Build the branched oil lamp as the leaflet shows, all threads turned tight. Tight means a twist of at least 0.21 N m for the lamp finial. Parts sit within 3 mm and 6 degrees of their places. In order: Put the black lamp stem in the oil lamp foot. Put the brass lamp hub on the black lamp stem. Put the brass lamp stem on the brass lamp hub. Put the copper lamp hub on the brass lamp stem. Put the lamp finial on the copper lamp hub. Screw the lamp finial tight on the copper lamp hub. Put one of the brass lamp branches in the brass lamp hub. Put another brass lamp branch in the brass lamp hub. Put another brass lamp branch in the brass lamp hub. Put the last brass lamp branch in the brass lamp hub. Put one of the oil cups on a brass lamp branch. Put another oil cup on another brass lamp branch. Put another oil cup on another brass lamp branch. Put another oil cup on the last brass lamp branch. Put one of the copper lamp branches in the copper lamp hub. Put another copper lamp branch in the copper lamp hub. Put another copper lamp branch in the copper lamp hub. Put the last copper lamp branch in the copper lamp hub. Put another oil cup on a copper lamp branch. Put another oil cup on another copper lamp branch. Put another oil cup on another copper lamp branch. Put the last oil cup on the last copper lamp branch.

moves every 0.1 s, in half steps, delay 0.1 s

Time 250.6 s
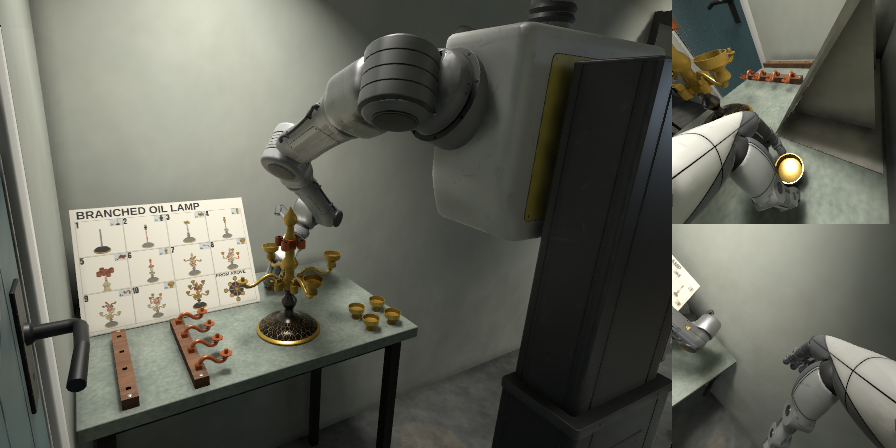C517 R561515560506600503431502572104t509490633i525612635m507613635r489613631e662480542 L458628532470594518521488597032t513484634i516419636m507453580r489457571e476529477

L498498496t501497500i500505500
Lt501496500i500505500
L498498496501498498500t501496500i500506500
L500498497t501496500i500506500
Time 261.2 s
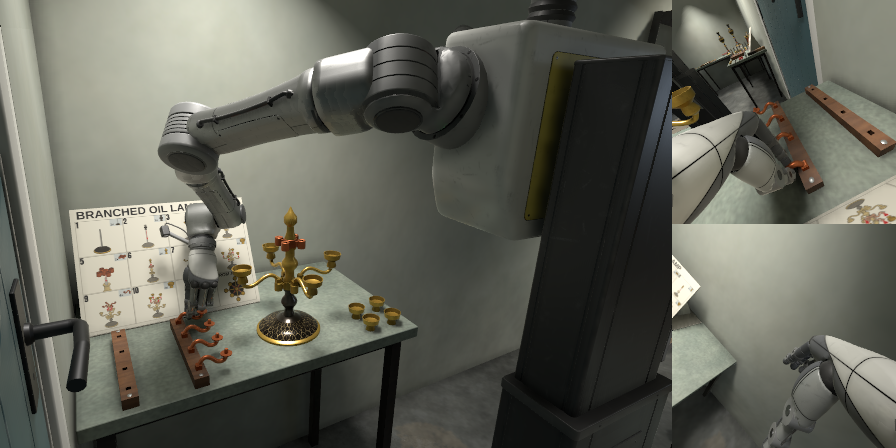C517 R561515560506600503431502572104t509490633i525612635m507613635r489613631e662480542 L418625473478597490449497586000t517460634i518440635m507453577r489456569e437520438

L501490498t501484495i502516494m500500497r500500497
L501482498t501484495m500500497r500500497
L501476498t502484494m500500497r500499497
L500472497t501484494m500500497r500499497
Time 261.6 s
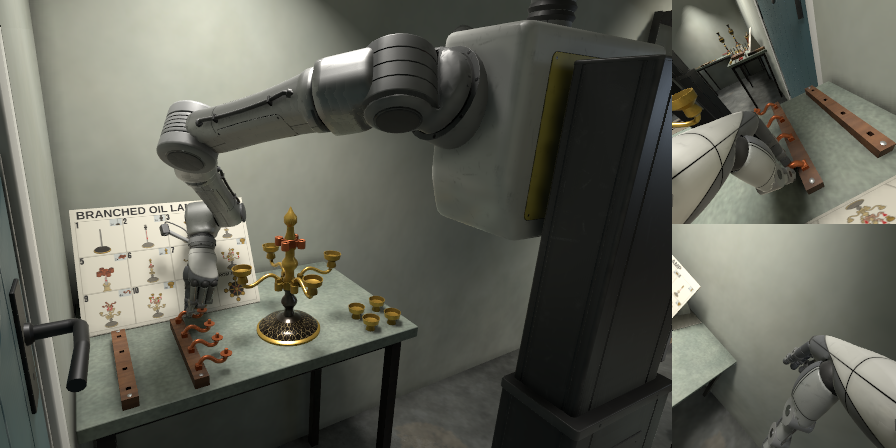C517 R561515560506600503431502572104t509490633i525612635m507613635r489613631e662480542 L418623473478597490449497586000t517460634i517441635m507453574r489456565e436519438

L501470498t501484494m500500497r500499497e496480502
L501480498t501484495m500500497r500499498
L501490498t501484495m500499497
Lt501484495r500498499
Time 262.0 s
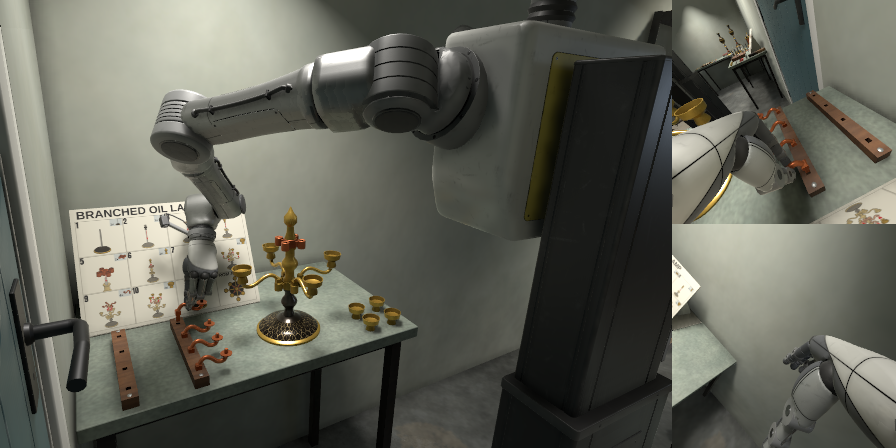C517 R561515560506600503431502572104t509490633i525612635m507613635r489613631e662480542 L418619473478597490449497586000t517460634i517440635m507453570r489455561e435515437

Lt501484494
L503494500t501484494
L510478504t501484494
L522456508t501484495
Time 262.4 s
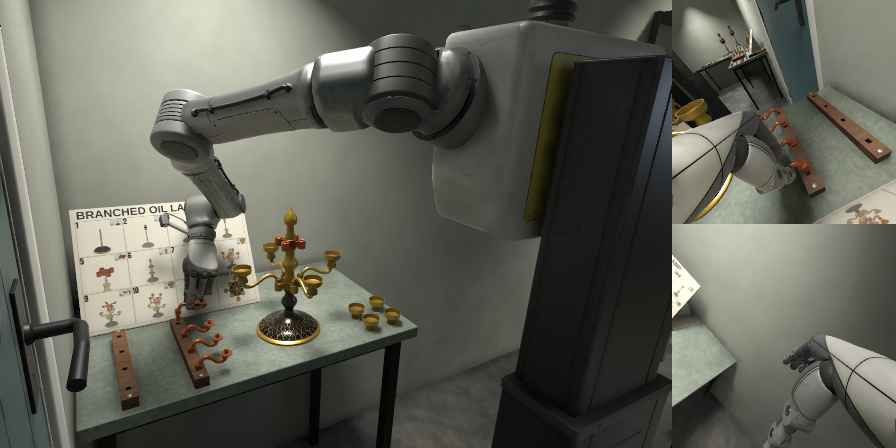C517 R561515560506600503431502572104t509490633i525612635m507613635r489613631e662480542 L418618473478597490449498586000t517460634i517440636m507452568r489453560e435515437

L543432521t501484495
L565418533t501484495
L584406541t501484494e501446520
L595402546500498500500t501484494e508444533
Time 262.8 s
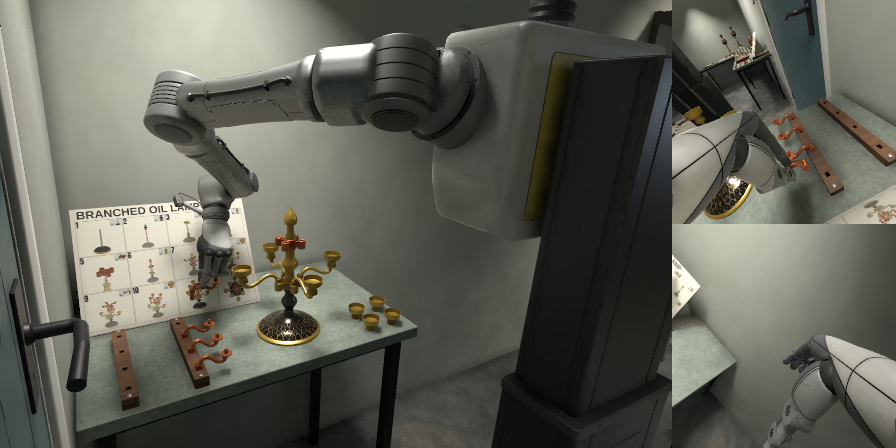C517 R561515560506600503431502572104t509490633i525612635m507613635r489613631e662480542 L428604478478597491450497586000t517460635i517440635m507452568r489453560e433507436

L600402547500492497500t501484494e512448537
L604404548500482497500t501484494
L605410547501468498500t501484494
L608412547503454500500t501484495
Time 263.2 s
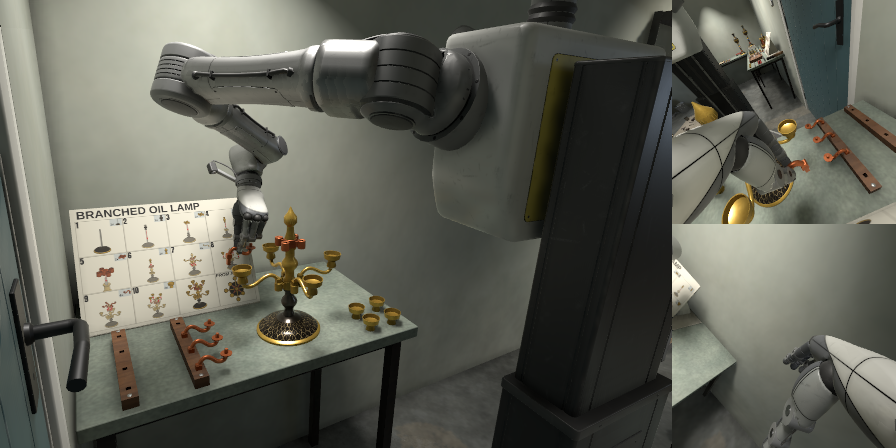C517 R561515560506600503431502572104t509490633i525612635m507613635r489613631e662480542 L450583489479597489440496580000t517460634i517440636m507452568r489453560e435493442

L611416544503440497500t501484495e511462518
L612420542505430494500t501484495e508458512
L603432534505430491500t501484494
L589448522506436490500t501484494
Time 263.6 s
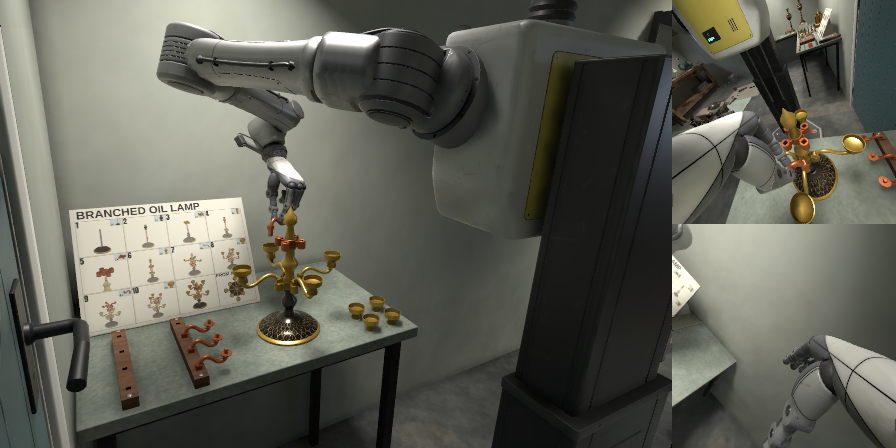C517 R561515560506600503431502572104t509490633i525612635m507613635r489613631e662480542 L470569496485598485414495552000t517460635i517440635m507452568r489453560e436487444

L563470507505456491500t501484494
L542490494502478494500t501484494
L521502492t501484494
L508500497501498498500t501484494
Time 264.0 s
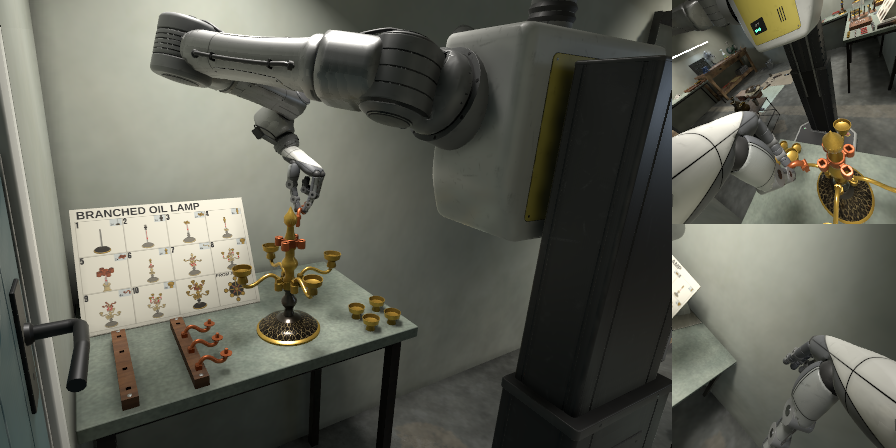C517 R561515560506600503431502572104t509490633i525612635m507613635r489613631e662480542 L482564498493598484404497528000t517460634i517440636m507452568r489453560e435483441

Lt501484495
Lt501484495
L500500494t500484495
L497502482t501484494
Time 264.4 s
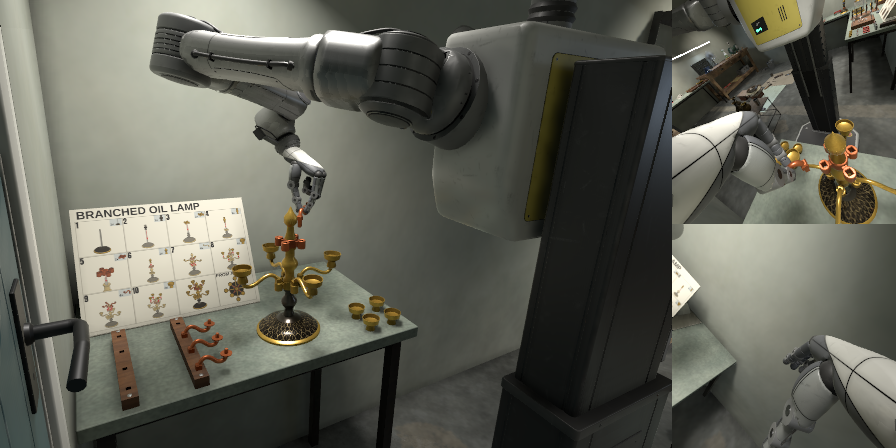C517 R561515560506600503431502572104t509490633i525612635m507613635r489613631e662480542 L482564498493599485404498528000t517460635i517441635m507452568r489453560e434483440

L492504469500500503500t500484494
L491504465t500484494
L492502469t500484494
L497502479t500484494
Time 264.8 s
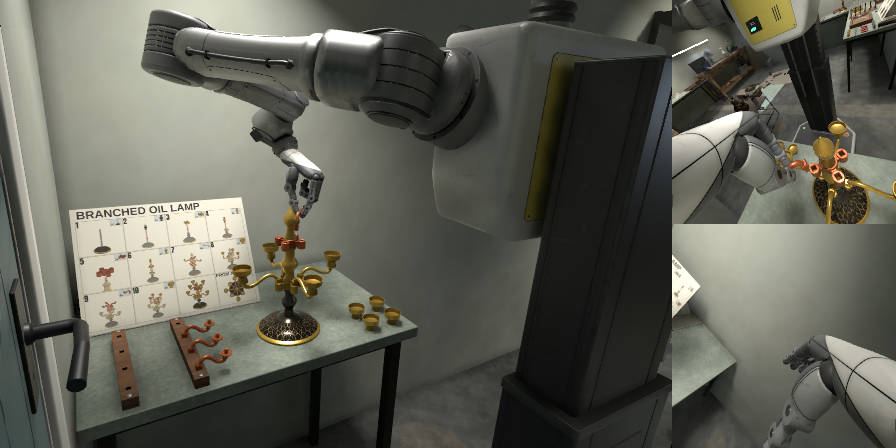C517 R561515560506600503431502572104t509490633i525612635m507613635r489613631e662480542 L481565492492599485404496528000t517460634i517440635m507452568r489453560e432483435

L498502490t500484494
L501504496t500484495
L501504498t500484495
L501506498t500484495e503500508
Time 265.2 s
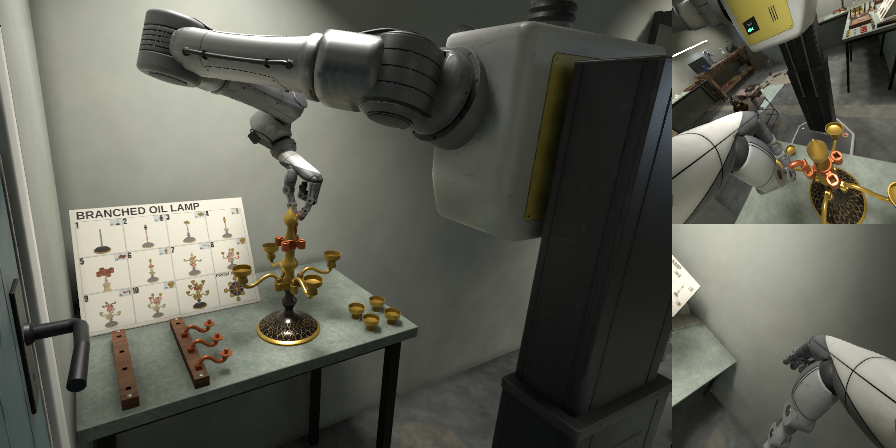C517 R561515560506600503431502572104t509490633i525612635m507613635r489613631e662480542 L480566491492598485404497528000t517460634i517441635m507452568r489453560e432483434

L501506498t500484494
L501504498t500484494
L501502498t500484494
L501502498t500484494
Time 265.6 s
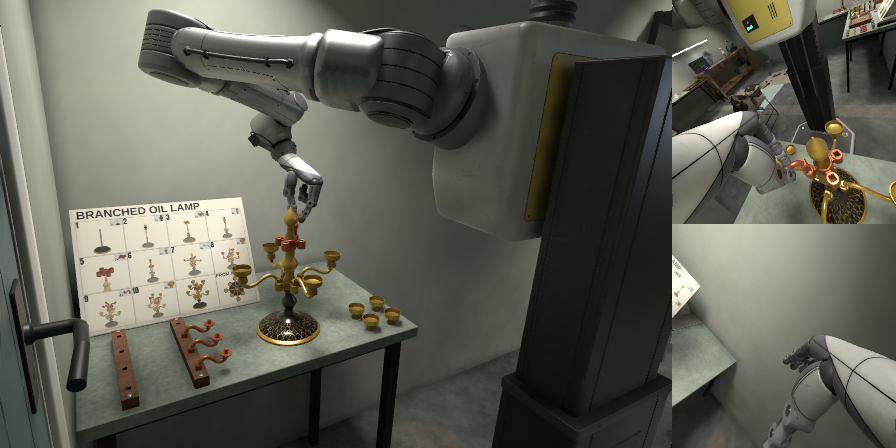C517 R561515560506600503431502572104t509490633i525612635m507613635r489613631e662480542 L480567491492598485404497528000t517460634i517441635m507452568r489453560e432483435

L502502501t500484494
L500502500t500484494
L501504498t500484495
L501506496t500484495
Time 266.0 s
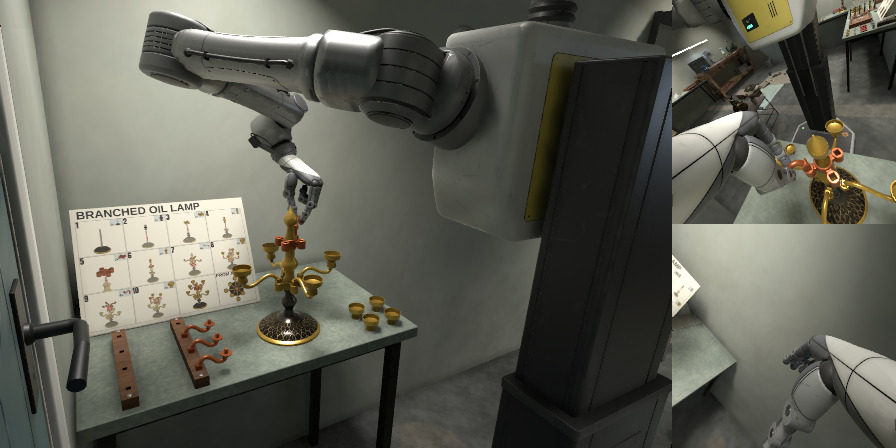C517 R561515560506600503431502572104t509490633i525612635m507613635r489613631e662480542 L481568491492598485404497528000t517460634i517441635m507452568r489453560e432484436

L500506494t500484495
Lt500483494
Lt500483494
Lt500484494
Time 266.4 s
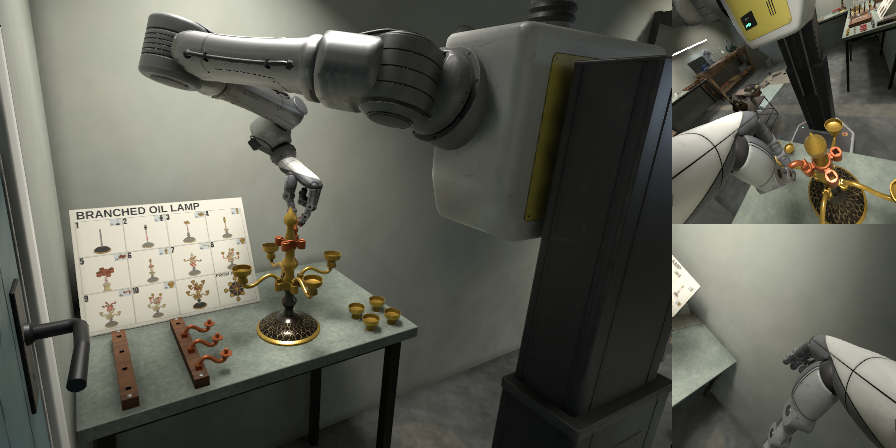C517 R561515560506600503431502572104t509490633i525612635m507613635r489613631e662480542 L480569491492598485404497528000t517460635i517441635m507452568r489453560e432485435

Lt500484494
Lt500484494
Lt500484494
Lt500484494
Lt500484494
Lt500484494
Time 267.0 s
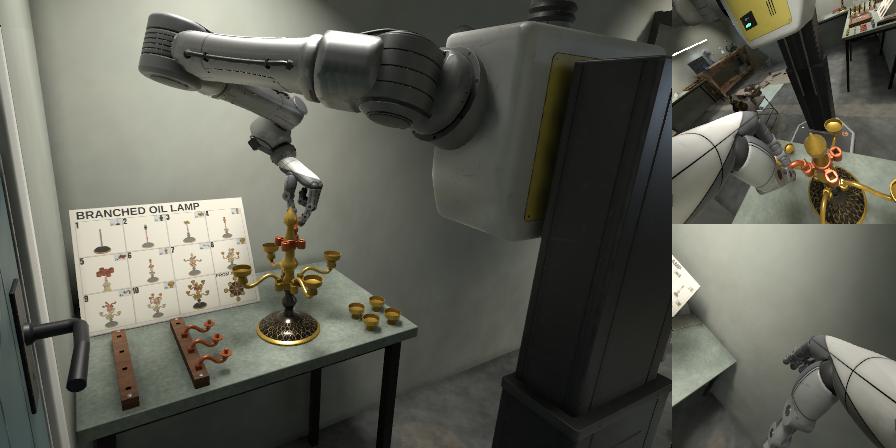C517 R561515560506600503431502572104t509490633i525612635m507613635r489613631e662480542 L480569491492598485404497528000t517460634i517441635m507452568r489453560e432485435

Lt500484494
Lt500484495
Lt500484495
Lt500484495
Lt500483494i503516494
Lt500483494
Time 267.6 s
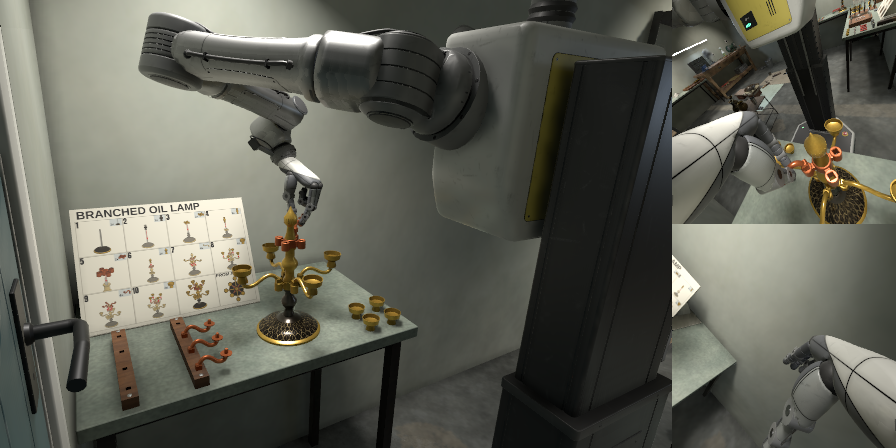C517 R561515560506600503431502572104t509490633i525612635m507613635r489613631e662480542 L480569491492598485404497528000t517460635i517441635m507452568r489453560e432485435

L501498496503500500500t500484494
L501500496508500499500t499484494
L500502494513500498500t499484494
L500504494511500496500t499484494
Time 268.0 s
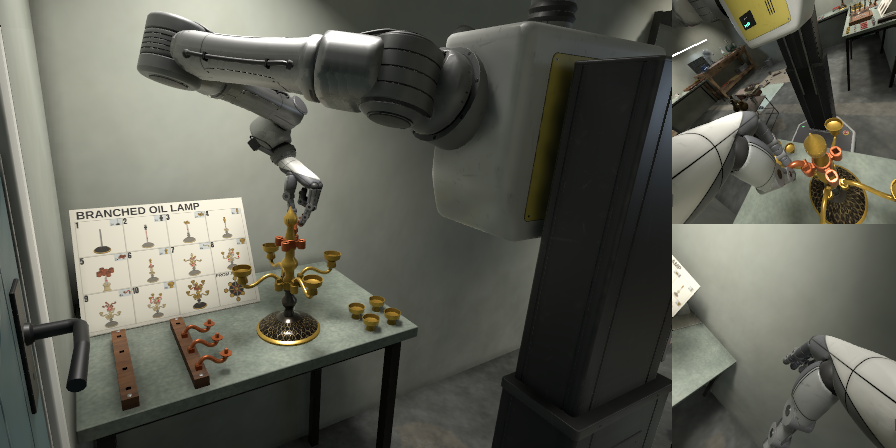C517 R561515560506600503431502572104t509490633i525612635m507613635r489613631e662480542 L480570491492599488404496528000t517460634i518441636m507452568r489453560e431485433

L500506494507500498500t499484494
L501506496504500498500t499484494
L501504498504500498500t499484494
L501504498504500498500t499484494
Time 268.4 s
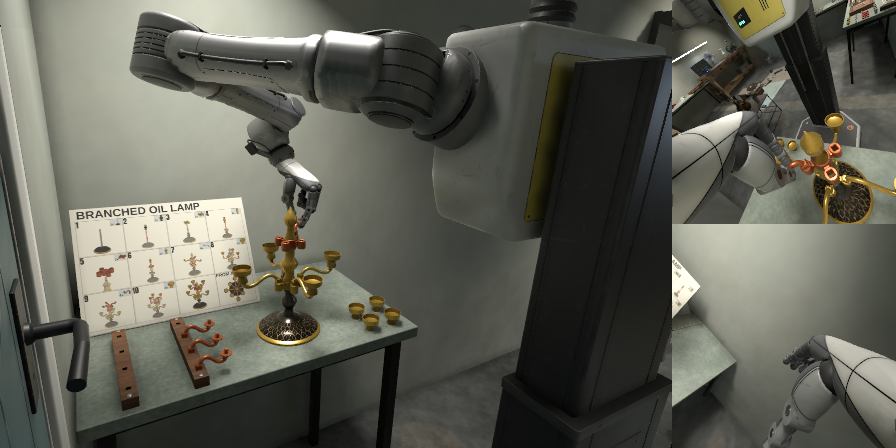C517 R561515560506600503431502572104t509490633i525612635m507613635r489613631e662480542 L480571491494600493404496527000t517460634i518441636m507452568r489453560e430486431

Lt499484494
Lt499484494
Lt499484494
Lt500484495
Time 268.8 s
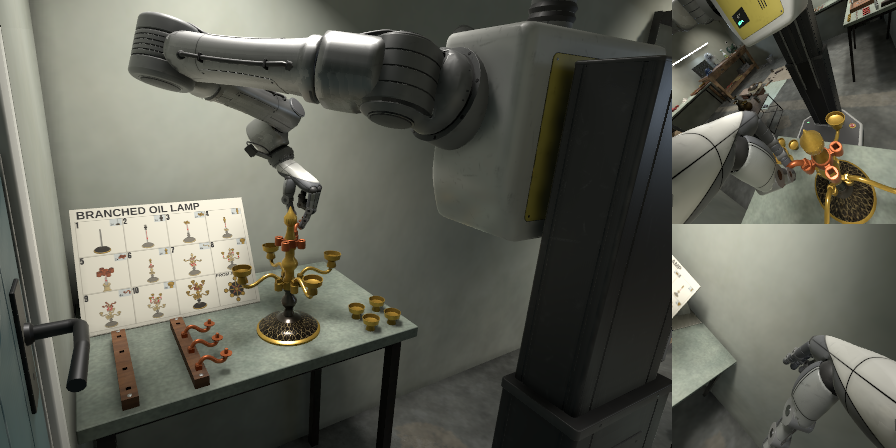C517 R561515560506600503431502572104t509490633i525612635m507613635r489613631e662480542 L480571491494600494404496527000t517460634i518441636m507452568r489453560e430486430

Lt500484495
Lt500492497i501508497
L501500496t500500499i500499500
L500492494502502501500t500501500
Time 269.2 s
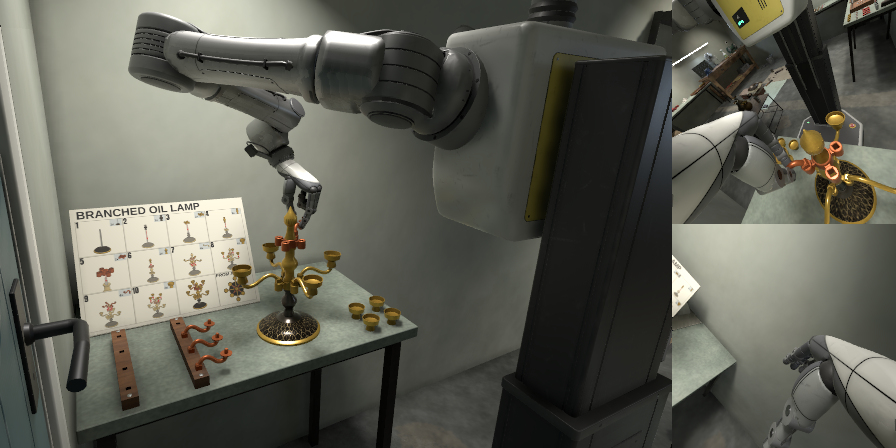C517 R561515560506600503431502572104t509490633i525612635m507613635r489613631e662480542 L480571491495600494404496527000t517461634i518440636m507452568r489453560e430486430

L501480493502508501500i500499500
L508466494504520501500t500501500
L520458499509536502500i500498500m500500501e510478522
L531456501506546508500t499505500i499494500m500501505r500502505
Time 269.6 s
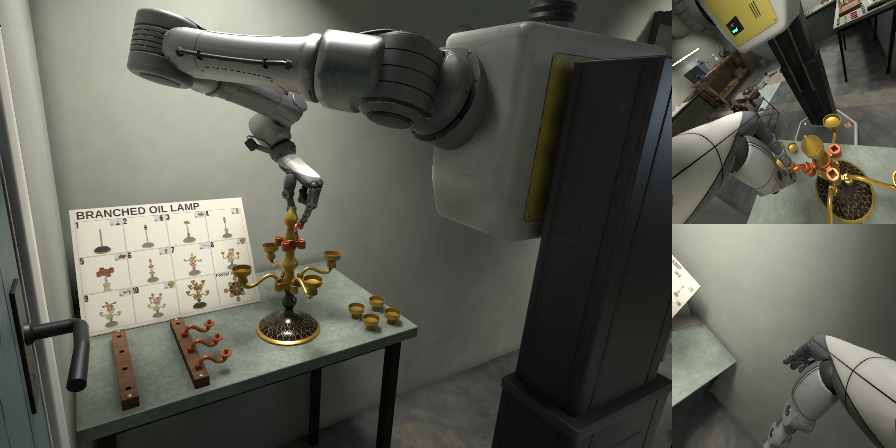C517 R561515560506600503431502572104t509490633i525612635m507613635r489613631e662480542 L482566490493600499409494540001t516462634i518439636m507452568r489453560e431483431

L544462498498548514500t499504500i498494500m500501504r500503507
L546470495494536513500m500501508r500503507
L541470493r500501506
L525476493499504502500i500499500m500500506
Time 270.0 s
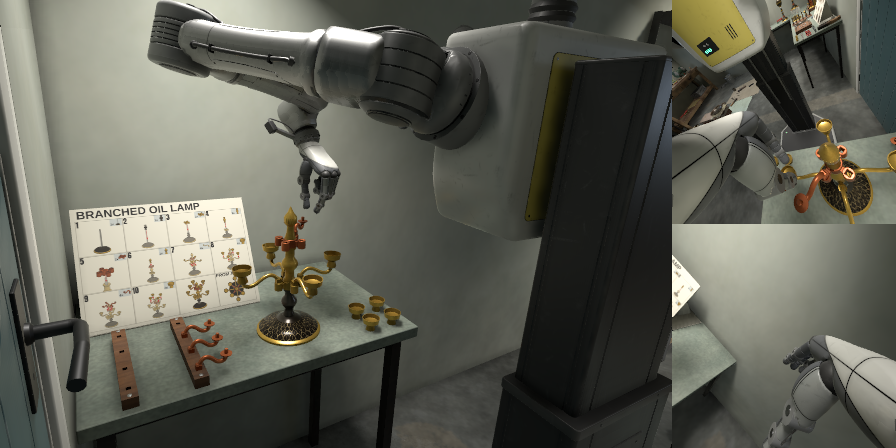C517 R561515560506600503431502572104t509490633i525612635m507613635r489613631e662480542 L489560490485599500422489561007t516466634i517434636m507453575r489456567e434479439

Lm500500502r500500503
L501496496m500500502
Lm499500502
hold
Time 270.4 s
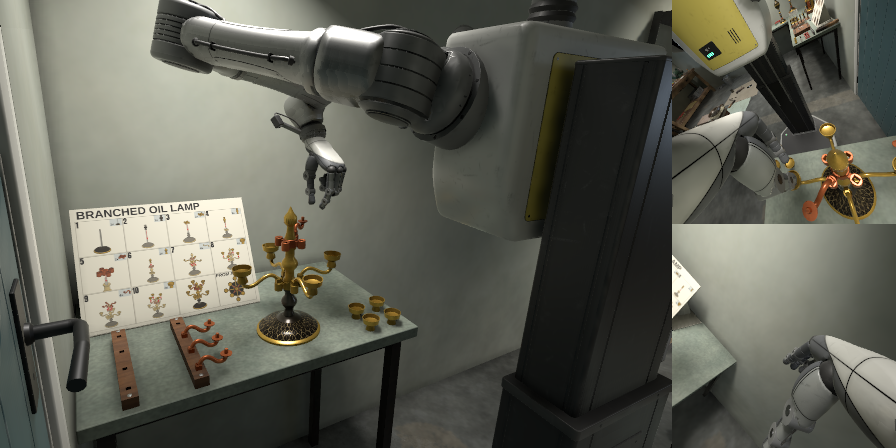C517 R561515560506600503431502572104t509490633i525612635m507613635r489613631e662480542 L491558489485599500422488562007t516466634i517433636m507453579r489457571e435478440

B497497499
B489490498
B477479496
B466469493
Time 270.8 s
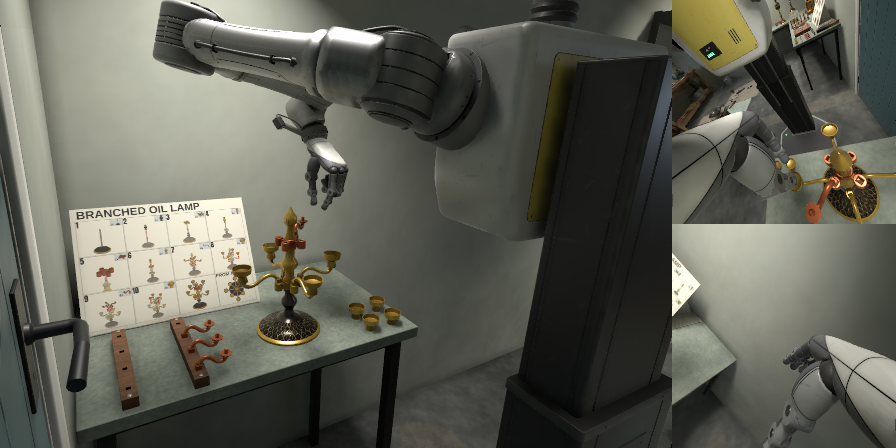C517 R564515559506600503431502572104t509490633i525612635m507613635r489613631e664480541 L493558489486599500422489562007t516466634i517433636m506453580r489457571e437478440

B459463492
B458462491
B461465492
B470473493
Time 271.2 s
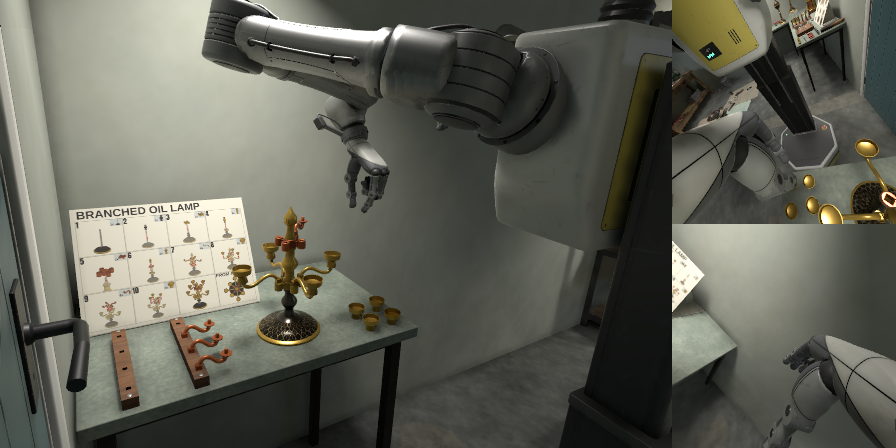C517 R591514551505600503433501574104t509490633i525612635m507613635r489613631e687480531 L518557482485599500424488564007t516466634i517433636m506453580r489457571e457477436

B481483496
hold
hold
hold
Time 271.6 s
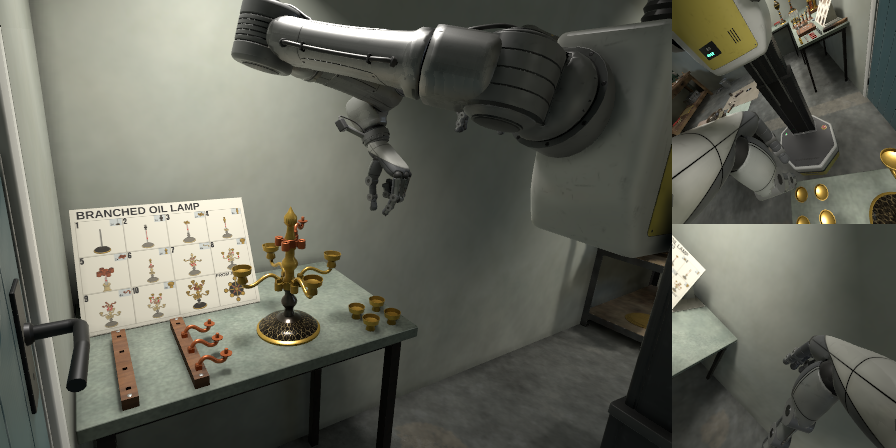C517 R599515548506600503433502575104t509490633i525612635m507613635r489613631e698480527 L527557481485599500424488564007t516466634i517433636m506453580r489457571e469478433

hold
hold
hold
hold
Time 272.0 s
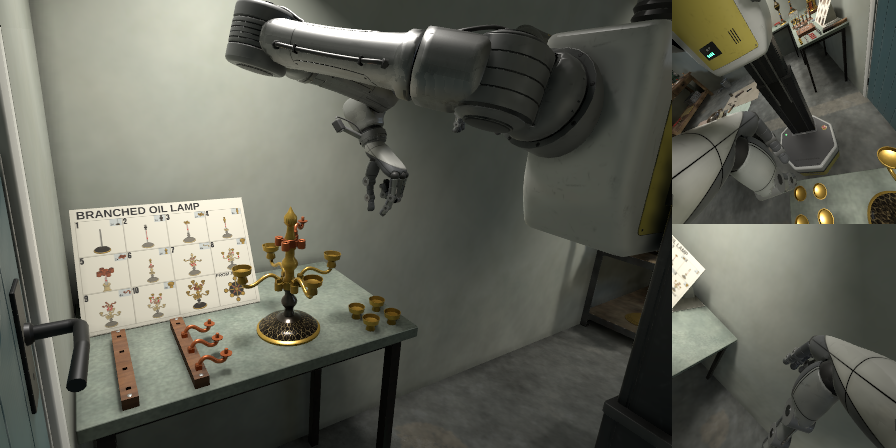C517 R599515548506600503433502575104t509490633i525612635m507613635r489613631e699480526 L526558481485599500424489564007t516466634i517433636m506453580r489457571e468478433

hold
hold
hold
L497480495500502500500t500501500i500499500
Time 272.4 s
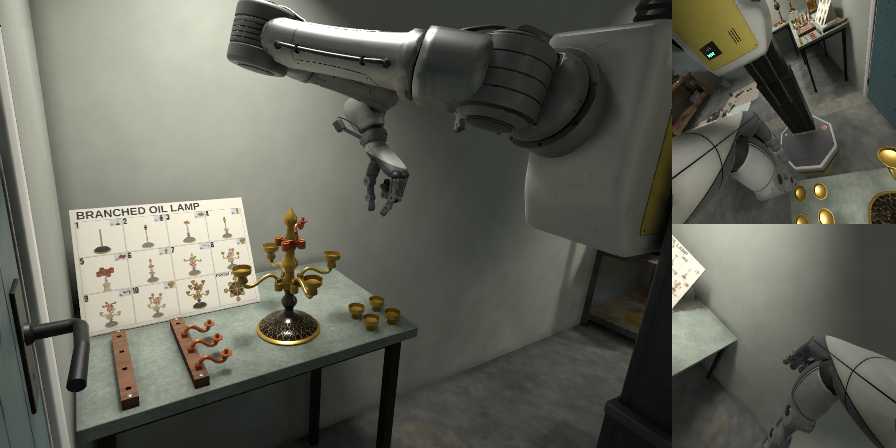C517 R599515549506600503433502575104t509490633i525612635m507613635r489613631e699480526 L526558481485599500424489564007t516466634i517433636m506453580r489457571e469478434

L488466489500506500500t499504500i499495500
L464476474498510499500
L438502456495512496500
L412532442495514496500e473514442
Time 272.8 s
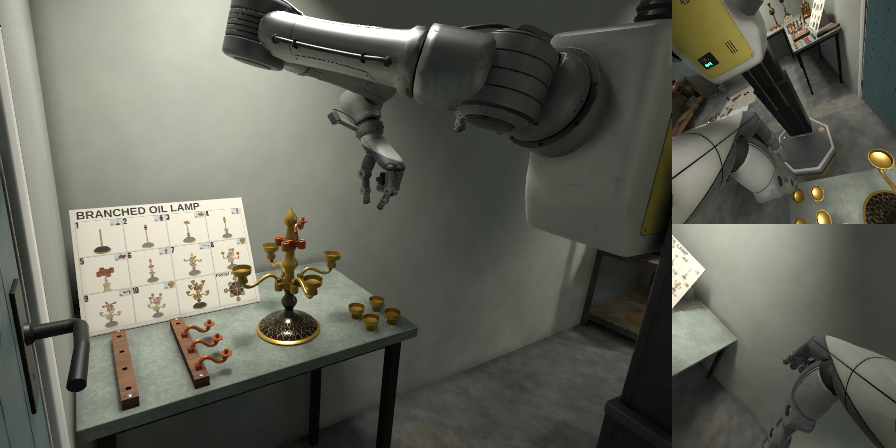C517 R599515548506600503433502575104t509490633i525612635m507613635r489613631e699480526 L521554478486599500427490568013t515470634i516429636m506453581r489457571e467476430

L399552436495514496500e473520437
L395566432496514499500e474526435
L395570432496512499500e477532438
L399574433496510502500e482530445
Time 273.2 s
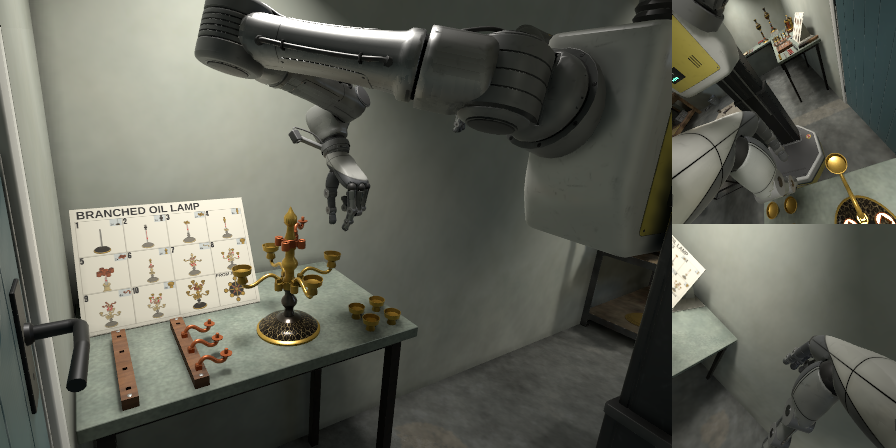C517 R599515548506600503433502575104t509490633i525612635m507613635r489613631e699480526 L501565465489599499434494575013t515470634i516429636m506453581r489457571e461479416

L399576436497510503500e485532450
L399580436497510503500e489532455
L399582436497510503500e492530464
L401584437499510504500
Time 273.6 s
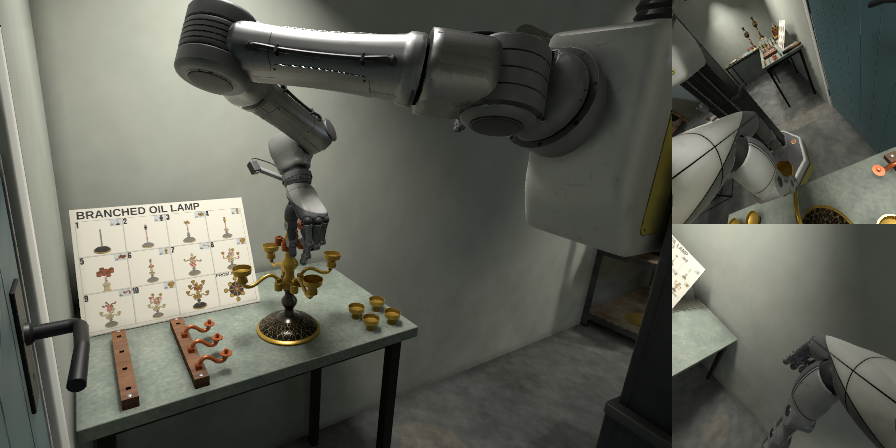C517 R599515548506600503433502575104t509490633i525612635m507613635r489613631e699480526 L481581452489599497439495579013t515470634i516429636m506453581r489457571e458485405

L404584440499510504500
L405586441499510504500
L408588444500510503500
L419584450499508502500
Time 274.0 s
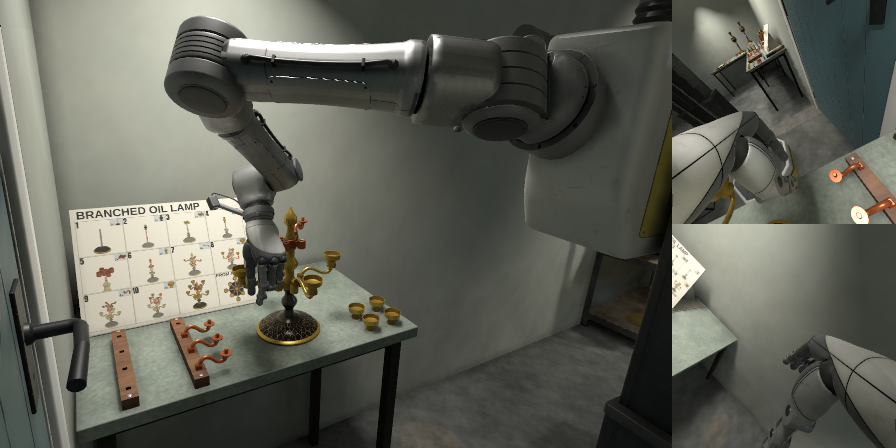C517 R599515548506600503433502575104t509490633i525612635m507613635r489613631e698480526 L461598440488599497445496583013t515470634i516429636m506453581r489457571e457492398

L434578461499508502500
L454562473499506504500i501500500e504536514
L475546483e504526514
L490524494
